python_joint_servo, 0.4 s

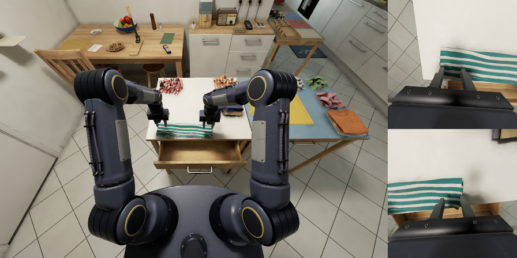R joints -15 56 -4 86 -24 45 33, 527 -86 881, 1 0 -100, -4 -100 0, 39. L joints -10 52 -15 86 -12 44 8, 538 193 882, 0 1 -100, -3 -100 -1, 40. Torso joints 571. Base. Head 0 56. Camera 45 0 1572, 56 0 -83, 0 -100 0
right.servo_j([-0.263, 0.976, -0.066, 1.497, -0.417, 0.784, 0.580])
right.gripper.move(0.039)
left.servo_j([-0.179, 0.914, -0.263, 1.497, -0.214, 0.765, 0.146])
left.gripper.move(0.040)
torso.move(0.571)
base.move(0.000, 0.000, 0.000)
head.move(-0.001, 0.979)

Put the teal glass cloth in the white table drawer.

right.servo_j([-0.257, 0.999, -0.067, 1.490, -0.421, 0.770, 0.575])
left.servo_j([-0.169, 0.934, -0.263, 1.495, -0.214, 0.746, 0.144])
